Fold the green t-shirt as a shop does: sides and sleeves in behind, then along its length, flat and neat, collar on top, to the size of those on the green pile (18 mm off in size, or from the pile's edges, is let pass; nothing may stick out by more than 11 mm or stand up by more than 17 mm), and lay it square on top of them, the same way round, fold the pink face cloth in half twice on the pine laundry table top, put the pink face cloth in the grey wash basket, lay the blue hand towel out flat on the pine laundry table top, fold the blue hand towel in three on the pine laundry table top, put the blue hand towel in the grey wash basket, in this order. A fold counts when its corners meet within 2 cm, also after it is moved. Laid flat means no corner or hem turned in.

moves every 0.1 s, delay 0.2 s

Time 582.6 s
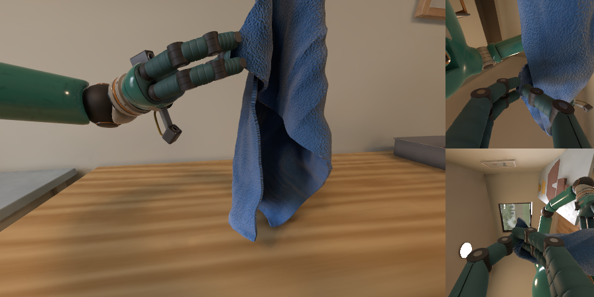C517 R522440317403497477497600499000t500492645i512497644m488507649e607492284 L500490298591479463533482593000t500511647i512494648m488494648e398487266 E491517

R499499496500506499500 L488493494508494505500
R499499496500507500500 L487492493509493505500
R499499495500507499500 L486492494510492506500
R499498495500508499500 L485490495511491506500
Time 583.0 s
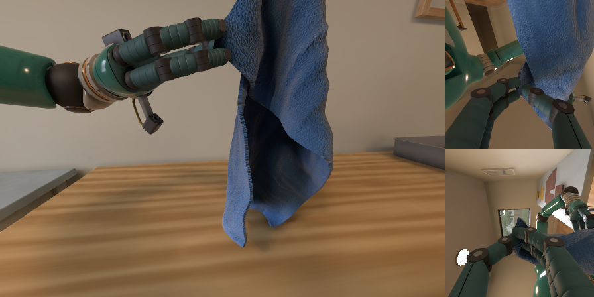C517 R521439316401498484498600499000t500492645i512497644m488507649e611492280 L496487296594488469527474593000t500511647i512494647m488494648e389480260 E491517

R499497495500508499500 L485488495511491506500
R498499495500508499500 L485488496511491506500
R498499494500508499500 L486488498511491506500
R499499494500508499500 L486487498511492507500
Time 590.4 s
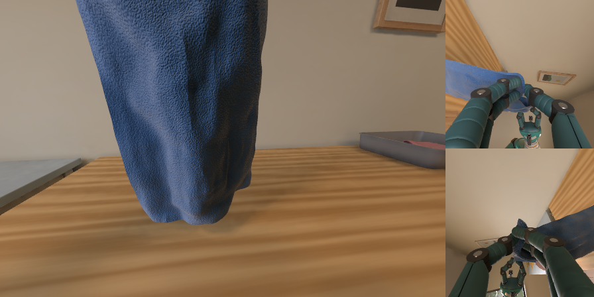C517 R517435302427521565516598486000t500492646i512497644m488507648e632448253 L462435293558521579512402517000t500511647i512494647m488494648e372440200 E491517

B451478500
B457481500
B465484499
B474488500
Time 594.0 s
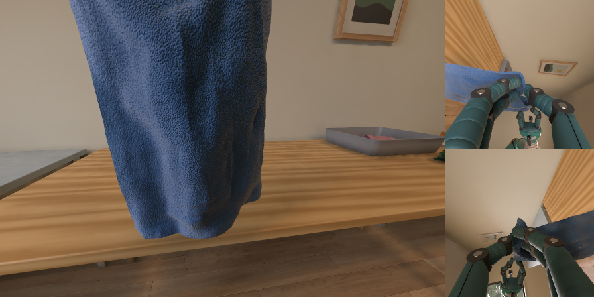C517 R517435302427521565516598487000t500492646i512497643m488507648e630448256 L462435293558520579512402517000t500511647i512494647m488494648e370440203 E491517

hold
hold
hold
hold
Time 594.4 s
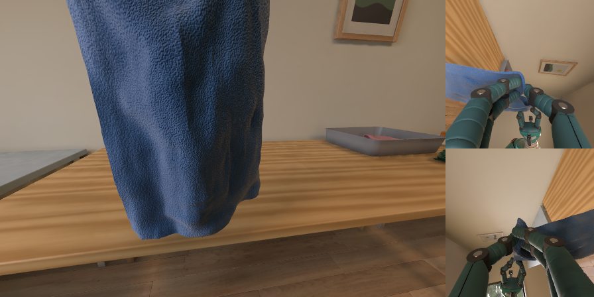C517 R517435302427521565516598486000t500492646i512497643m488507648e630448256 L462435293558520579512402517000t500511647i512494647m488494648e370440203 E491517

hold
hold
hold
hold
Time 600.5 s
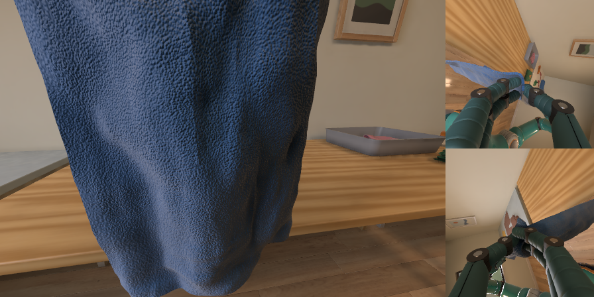C517 R522440288424549542543587477000t500492645i512497643m488507649e632447251 L461440279565550557537413533000t500511647i512494647m488494648e370440201 E491517

R499523507498498496500e500503502 L498524509496502504500
R499525508497498495500e499505506 L498527511496502505500
R498527510497498494500e498506510 L499528513496501505500
R498528512497498494500 L498528514495499504500
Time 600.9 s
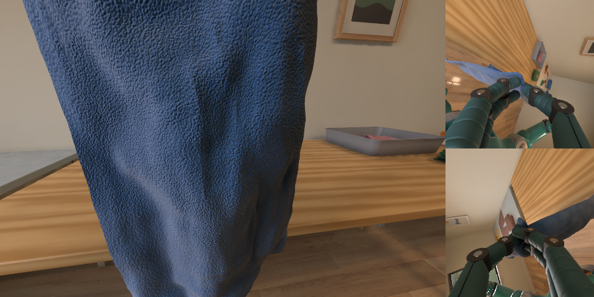C517 R522451291426555538549583475000t500492645i512497644m488507649e632449252 L460452283564557552545418536000t500511647i512494647m488494648e370440205 E491517

R498525512496501496500 L498525515495494501500
R499526513495505497500 L498526516495490499500
R498524513495508498500 L498523517495488498500e502498510
R497522514495510499500 L497522519495488498500
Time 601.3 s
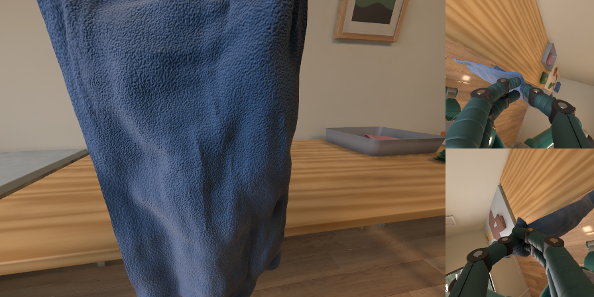C517 R521461296430562535554579471000t500492645i512497644m488508649e630452258 L459463289559562551544422544000t500511647i512494647m488493648e370440211 E491517

R497522515495510500500 L497521520495488498500
R498520515495510500500 L498520520495488498500
R498519516495510499500 L498520520495488499500
R497519516495510499500 L497519521495488499500
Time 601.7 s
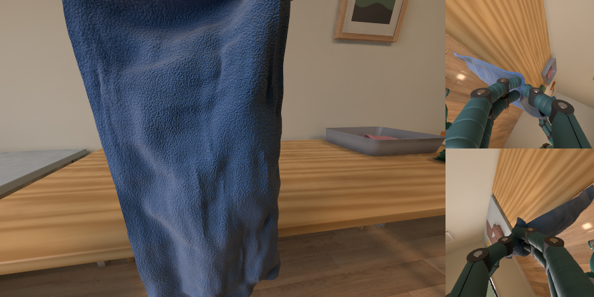C517 R520471302435566539550575457000t500492645i512497643m488508649e627454263 L458472298552565556533425557000t500511647i512494647m488493648e372439217 E491517

R497519517495510499500 L497519521494488498500
R497518517494510499500 L497519521495488498500
R497518517495510500500 L497520520495488498500
R497519517495510500500 L497521519495488498500
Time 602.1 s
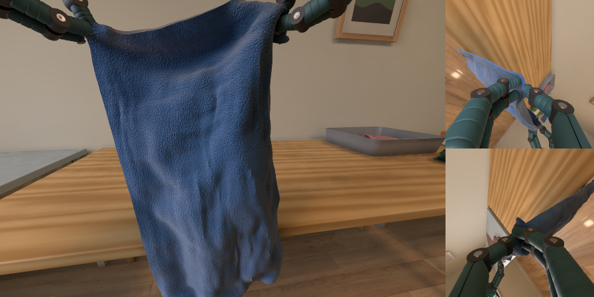C517 R519480310443570543544570444000t500492645i512497643m488508649e623458271 L457481307543568559519429568000t500511647i512494647m488493648e374440226 E491517

R497520517495510499500 L498522518495488498500e509500520
R497521517495510499500 L498523518495489497500
R497522516495510499500 L498523518495490496500
R497524516495509499500 L497525517494490495500
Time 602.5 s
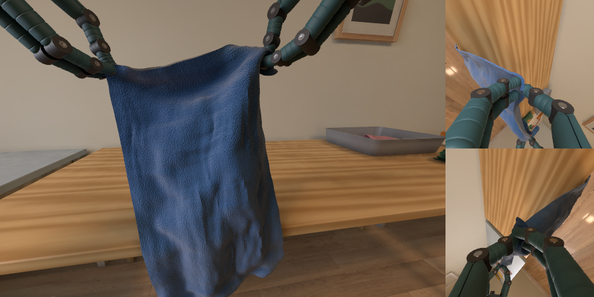C517 R517490318451574545534564431000t500492645i512496643m488508649e618463277 L455492317534572560502435576000t500511647i512494647m488493648e377441235 E491517

R497524516496508498500 L497525517494491495500
R498526516497507497500 L498526516495491495500
R497527516497506497500e489510510 L498526516495491495500
R497527516497505497500e488510510 L498526516495491495500
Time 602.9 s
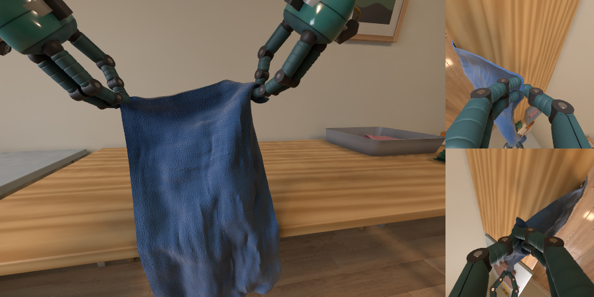C517 R516500324458579546528559424000t500492645i512496643m488508649e612468282 L454502323532574559488442580000t500511647i512494647m488493648e380446243 E491517

R497527516498506497500e488512509 L497526516495491495500e506510516
R498530515497506497500e488514509 L497527516494491494500e507511515
R498529516497506497500e487514508 L498527516495491494500e507513515
R497530516497506497500e486515508 L498529515495491495500
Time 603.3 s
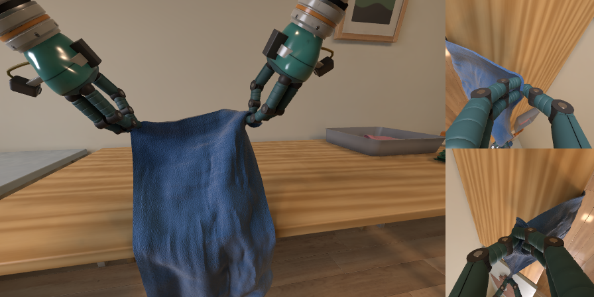C517 R515514332467583545523554419000t500492645i512496643m488508649e607473287 L453515331530577556470452582000t500511647i512494647m488493648e383450249 E491517

R497530515498506497500e486514508 L498527515495491495500
R497531515498506497500e486514507 L497528515495491495500
R497530514497505498500e487514507 L498527513495492495500
R498525513498505498500 L499523512496493496500
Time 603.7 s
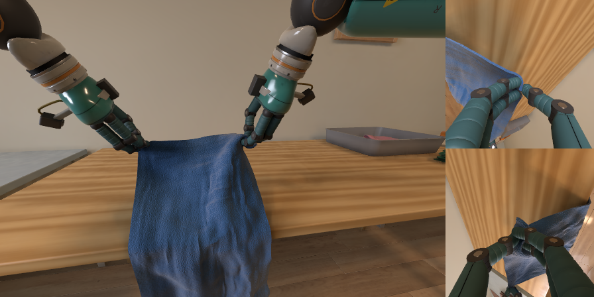C517 R514526338474586544519550415000t500492645i512496643m488508649e600480290 L452527337529579554457460581000t500510647i512494647m488493648e386458256 E491517

R498524511498504498500 L499522510496493497500
R498520510499504498500 L498517509497494497500
R499518508499503499500 L499516507497495497500
R499516506499502499500 L499514506498496497500
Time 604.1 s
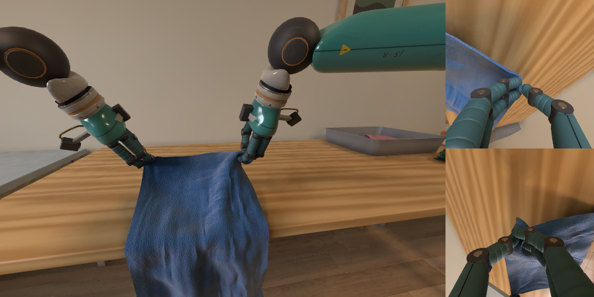C517 R513538344481588543514546412000t500492645i512496643m488508649e595484293 L451537343528581552445469578000t500510647i512495647m488493648e389463260 E491517

R499512505499502499500 L500510505499497498500
R499509504499502499500 L499508503499498499500
L500504502499499499500
R500501501
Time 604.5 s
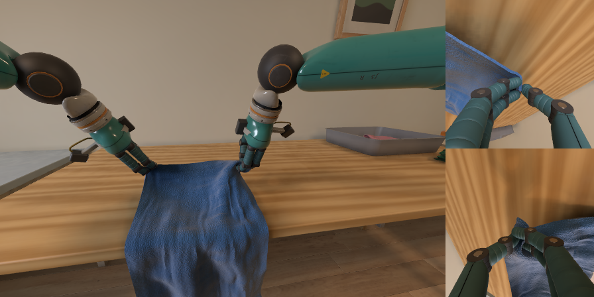C517 R513544346483589542512544411000t500492645i512496643m488508649e592487293 L451542345528581551441473576000t500510647i512495647m488493648e390467262 E491517

hold
hold
hold
hold
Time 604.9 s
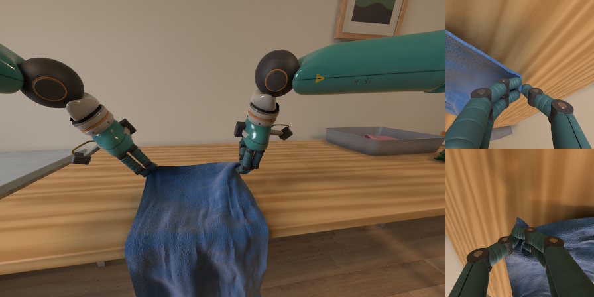C517 R513544347483589542511544411000t500492645i512496643m488508649e592487293 L451543345529581551440474576000t500510647i512495647m488493648e390467262 E491517

hold
hold
hold
hold
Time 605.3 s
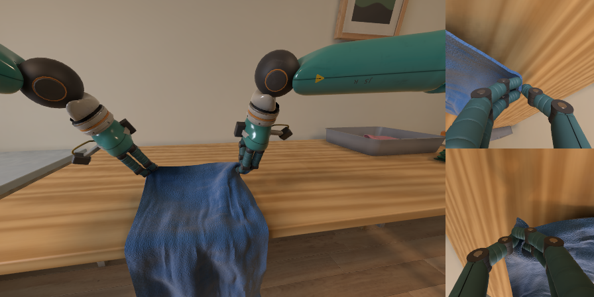C517 R513544347483589542511544411000t500492645i512496643m488508649e592487293 L451543345529581551440474576000t500510647i512495647m488493648e390467262 E491517

hold
hold
hold
hold
B504500500
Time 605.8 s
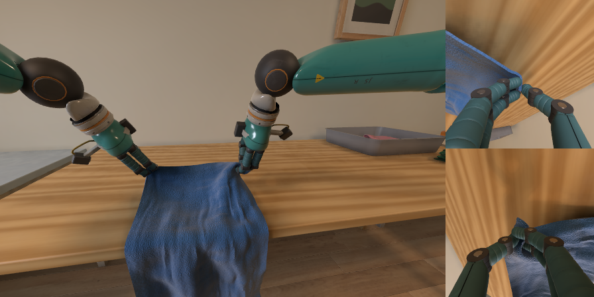C517 R513544347483589542511544411000t500492645i512496643m488508649e592487293 L451543345529581551440474576000t500510647i512495647m488493648e390467262 E491517

B514500500
B526500500
B538500500
B548500500
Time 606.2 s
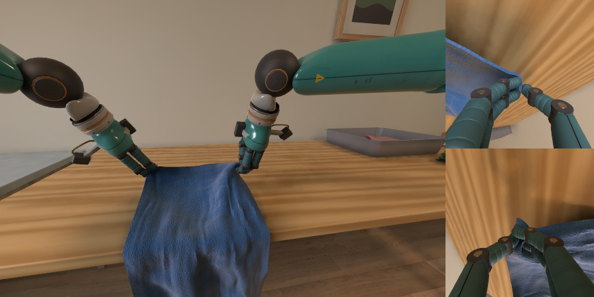C517 R513544347483589542511544411000t500492645i512496643m488508649e592488294 L451542345529581551440473576000t500510647i512495647m488493648e390467263 E491517

B555500501
B560500501
B563500500
B564500500
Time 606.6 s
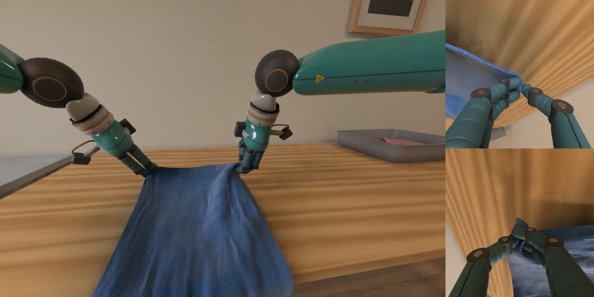C517 R513544347483589542511544411000t500493645i512496643m488508649e592487294 L451543345529581551440474576000t500510647i512495647m488494648e390467262 E491517

B562500501
B557500501
Ri500497499 B549500500
L500499498 B540500500
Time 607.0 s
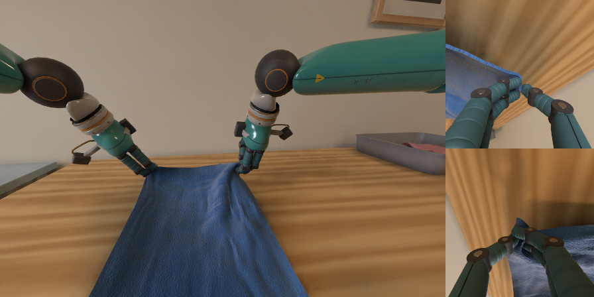C517 R513544347483589542511544411000t500493645i512496643m488508649e592487293 L451543345529581551440474576000t500510647i512495647m488494648e390467261 E491517

B530500500
B518500500
hold
hold
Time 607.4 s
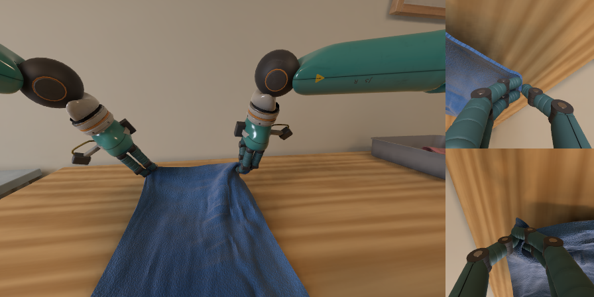C517 R513545347483589542511544411000t500492645i512496643m488508649e592487292 L451543345529581551440474576000t500510647i512495647m488494648e390467261 E491517

hold
hold
hold
hold
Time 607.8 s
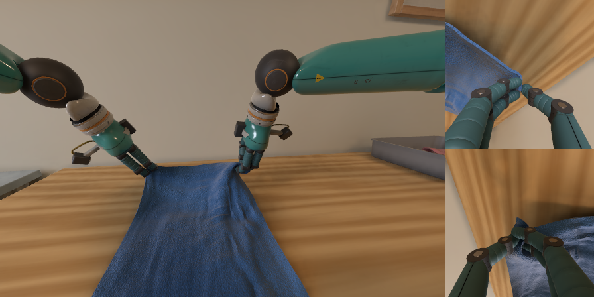C517 R513544347483589542511544411000t500492645i512496643m488508649e592487294 L451543345529581551440474576000t500510647i512495647m488494648e390467262 E491517

hold
R500500500 L500500500
R500502502 L500503502
R500505505499500500500 L499505505
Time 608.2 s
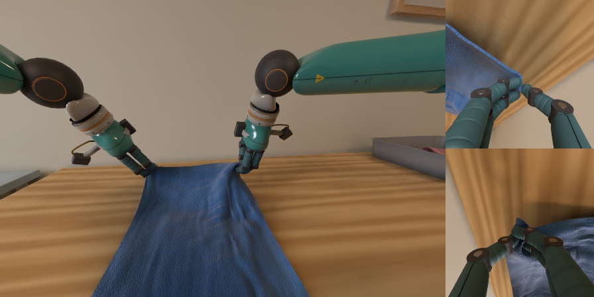C517 R513544347483589542511544411000t500492645i512496643m488508649e592487294 L451543345529581551440474576000t500510647i512495647m488494648e390467262 E491517

R499508508498500499500 L499508509499500501500
R499510510 L499511512498500501500
R499511511499500499500 L499512512498500501500
R500511511498500499500 L498512512499500501500
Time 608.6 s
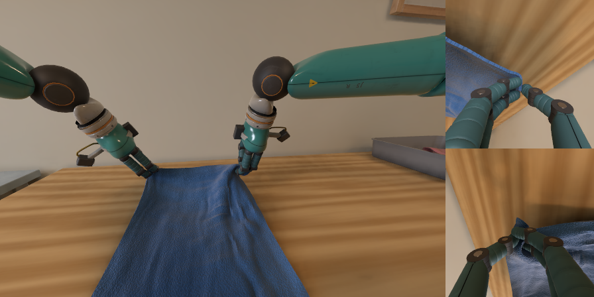C517 R512547350484590540512542410000t500492645i512496643m488508649e589489294 L450546349528582550441474576000t500510647i512495647m488494648e393470264 E491517

R499510511 L498511512499500501500
R500510511498501499500 L499511512499500502500
R500510510498501499500 L499511512499500502500
R499509510498500498500 L499512512498500502500
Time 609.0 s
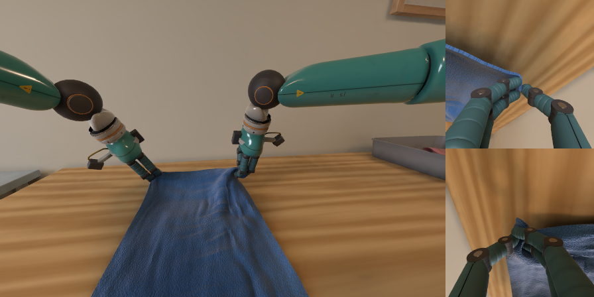C517 R512553355486592537512539409000t500493645i512496644m488508649e585491295 L450552354526584548441475577000t500510646i512495647m488494648e397474268 E491517

R499509510498500498500 L498512512
R499508510498501498500 L498510511498500501500
R499507507498501498500 L499508508498499502500
R500504505 L500505506
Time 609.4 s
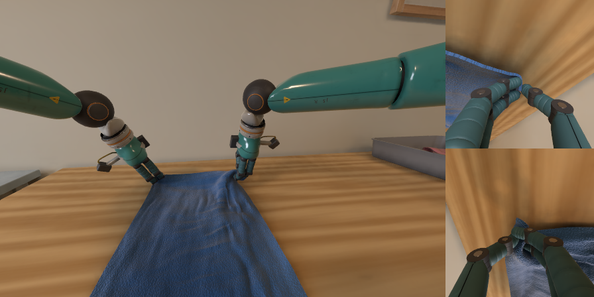C517 R512556359489593535513536408000t500493645i512496644m488508649e580492296 L449557359525586545442476578000t500510646i512495647m488494648e402479271 E491517

R500502502499500499500
hold
L499500500
hold
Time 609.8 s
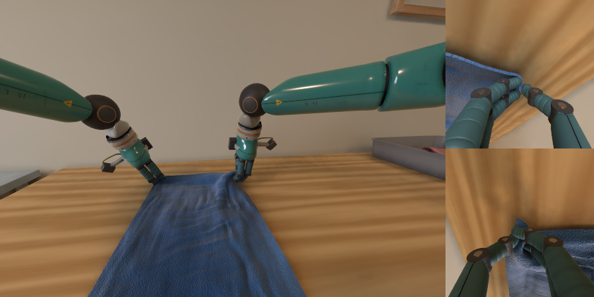C517 R512558360490594533513534407000t500493645i512496644m488508649e577492297 L449558360523586545441476577000t500510646i512495647m488494648e405480272 E491517

L500500501499500500500t500485493i500511495m500512494
R500500502t500505497i500505501m500493496 L499500502t500492495i500503497m500505496
R500500503t500490500i500520503m500508498 L498500502t500507498i500489499m500490498
R499499504t500481500i500526503m500518498 L498500503t500517499i500480500m500481499
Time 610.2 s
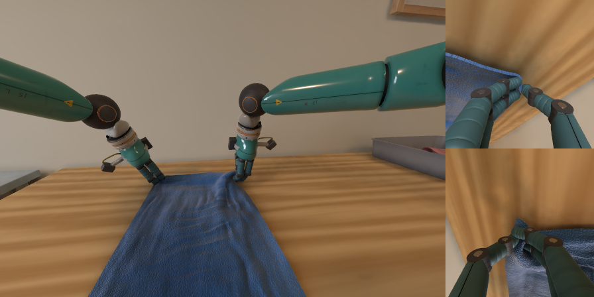C517 R512558360490594533513534407000t500493645i512497644m488508649e577492297 L448558361523587544441477578000t500510646i512495647m488493648e405480272 E491517

R499498504t500478501i500525503m500520498 L498499504t500519500i500478500m500479500
R499499504i500524501m500518499 L498499504i500485501m500485501
R499499504t500494500i500514500m500512498 L498499504t500506500m500493500
R499499504i500506500m500503500 L498500503i500498500m500498500
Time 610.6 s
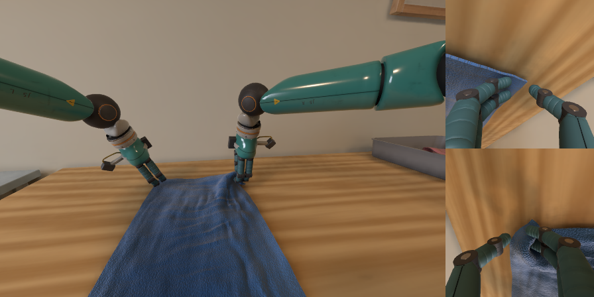C517 R512557362490594533513534407034t500473646i512522646m488526647e576492297 L447558362523587544441477578035t500527645i512475646m488475647e406481273 E491517

R500499504i500499500m500498500 L498499503
R500499503i500498500m500496501 L498499503
R500498503 L498499503
R500499503 L498500502
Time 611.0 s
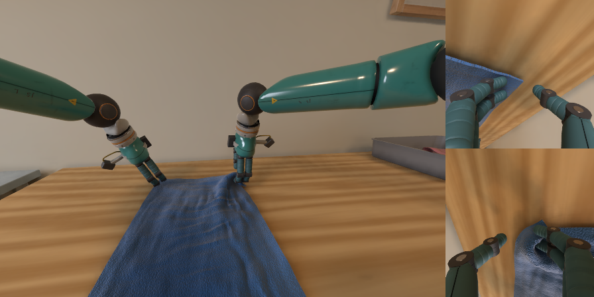C517 R511557364490594533513534407039t500472645i512527646m488529646e575491297 L446558363524587544441477578038t500528645i512473646m488473647e406481273 E491517

R500499503m500498500 L498499502
R500499502m500498500 L498499502
R499499502 L499499503
Rm500498500
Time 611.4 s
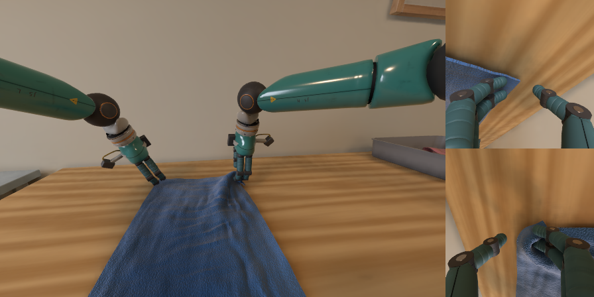C517 R511556365490594533513534407038t500472645i512527646m488528647e574491298 L446557364523587544441477578038t500528645i512473646m488473647e407482273 E491517

R500500501
hold
hold
R500497498i500500501 L499493499501502501500
R501495496500499501500m500499499 L499487498501503503500
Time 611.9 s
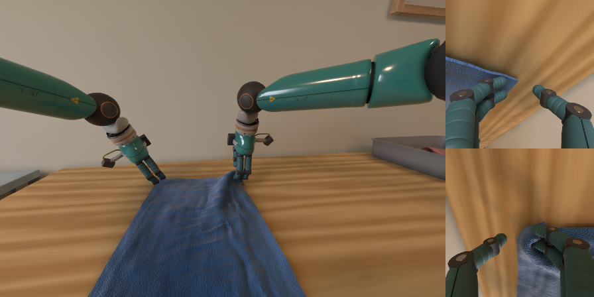C517 R511556365490594533513534407038t500472645i512527646m488527647e573491298 L445557365523587544441477578038t500528645i512473646m488473647e407482273 E491517

R501492495 L498482497500504505500
R502491495 L498482495500506507500
R502489498499500500500 L498482494499507508500
R502489500498500500500 L497485492498507508500
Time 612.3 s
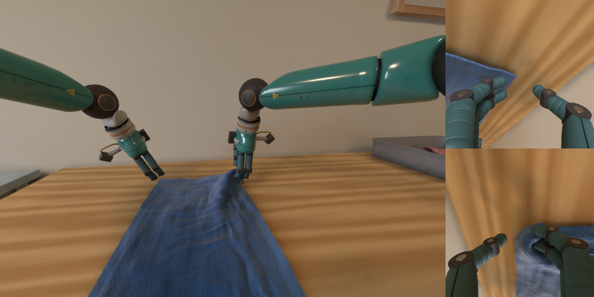C517 R512554364489594533513534407038t500472645i512527647m488526646e576490297 L445551364521588543447473580038t500528645i512473646m488473647e405476273 E491517

R502489501498500500500 L496487491498508507500
R502489501498500499500i500501500 L496489489498508507500
R502490500 L497492490498506506500
R501492500499500500500i500501499m500500501 L497496492498504505500
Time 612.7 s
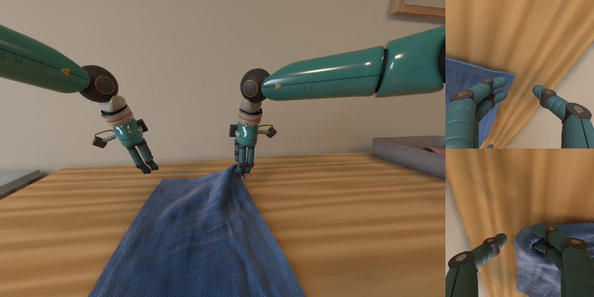C517 R513548364490595530514532406038t500472645i512527647m488526646e576487298 L443544359515591539462469587038t500528645i512473646m488473647e404470272 E491517

L498499496499502503500
hold
L500500500
R500500500m500499499
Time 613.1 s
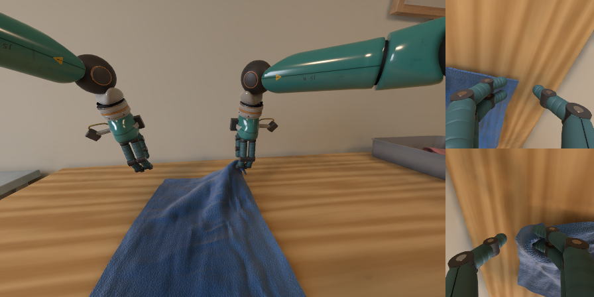C517 R513546364490595530514531406038t500472645i512527646m488527647e576486298 L442543357512592537467469589038t500528645i512473646m488473647e403469272 E491517

hold
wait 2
Ri500510501
hold
Ri500510501
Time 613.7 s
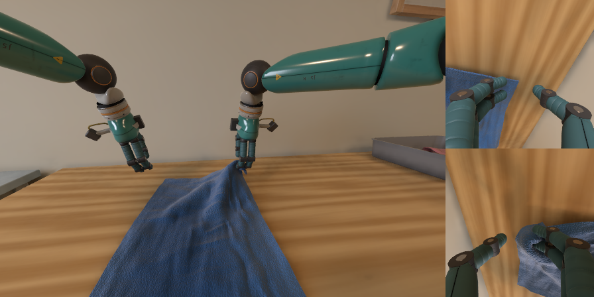C517 R513546364490595530514531406038t500472645i512527646m488527647e576486298 L442543357512592537466469589038t500528645i512473646m488473647e403468272 E491517

Ri500510501
Ri500510500
Ri500510500
Ri500510500
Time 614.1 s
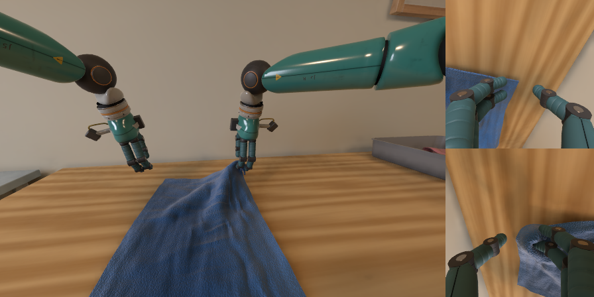C517 R513546364490595530514531406045t500472645i512541648m488527646e576486298 L442543357512592537466469589038t500528645i512473646m488473647e403468272 E491517

hold
Ri500506500
Ri500505500
Ri500504500
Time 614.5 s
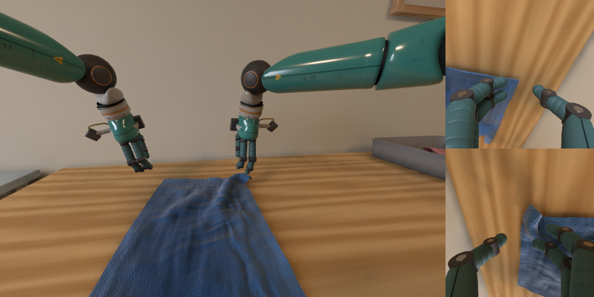C517 R513546364490595530514531406049t500472645i512550648m488527646e576486298 L442543357512592537466469589038t500528645i512473646m488473647e403469272 E491517

Ri500504500
Rt500489500i500486499m500512500 Lt500504500i500495500m500495500
R500499500500502501500t500480500i500493499m500520500 L501500500499498499500t500513500i500487500m500487500
R500498500500505502500t500473500i500503499m500527500 L502500501499496499500t500521500i500479500m500479500
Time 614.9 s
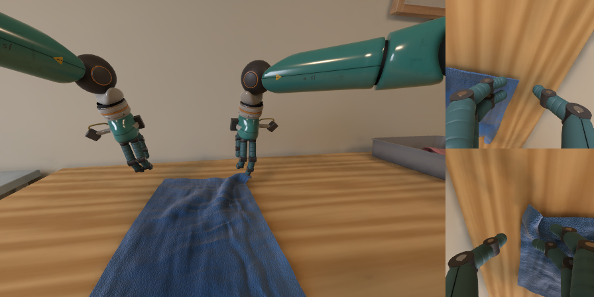C517 R513546364490595530514531406053t500470645i512553648m488528646e576486298 L442543357512592537466469589040t500529645i512472646m488472647e403469272 E491517

R499498500499507502500m500521500 L503500502499494498500t500525500i500475500m500475500
R499498500498509503500 L504500502499492497500
R498497501498512504500 L505501503499490496500
R498497501499514505500t500498500i500502500 L506501503499488496500
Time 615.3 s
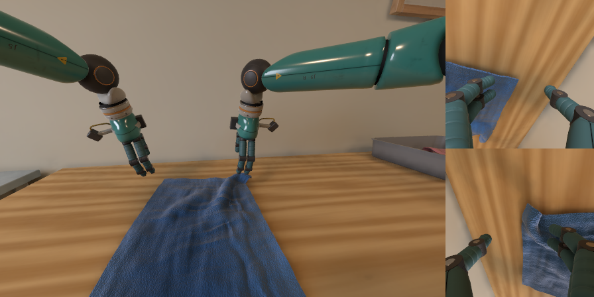C517 R513545364489595529503530405092t500445646i512554647m488554647e576486298 L444543358512592536458472586088t500553646i512448647m488448647e405469272 E491517

R498497500499515506500 L507501503498486496500
R498498500498516506500 L507501503498485496500
R498499500498517506500 L508502503498485495500e510498505
R498499500498517506500 L507502504498485495500
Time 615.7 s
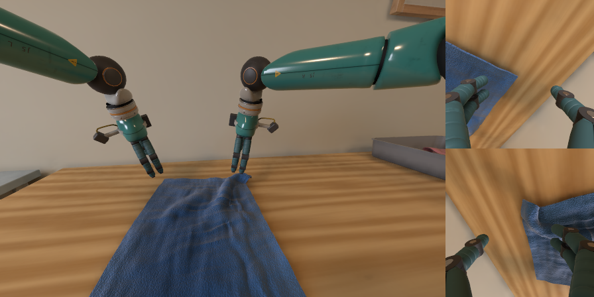C517 R512544364488595529479526406095t500443646i512556647m488555647e576487298 L447544359510593536439477576095t500557645i512444647m488444647e408469274 E491517

R498499500498517506500 L508502503498485495500
R499500500498517506500 L508503503498485495500
R498500500498516506500 L508503503499485495500
R498500499498516506500 L509503502499485495500
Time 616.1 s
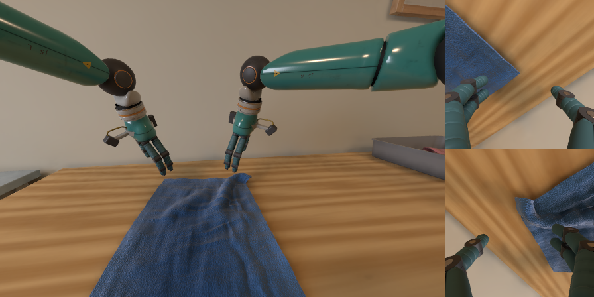C517 R511544364487595529453520414096t500443646i512556647m488555647e575488298 L450545361509593536422485561095t500557645i512444647m488444647e412469276 E491517

R498501499498517506500 L508504502498485495500
R498501499498517506500 L509504502498486495500
R499502500498517506500 L509504502499486496500
R499503499498517506500 L509505502499485496500
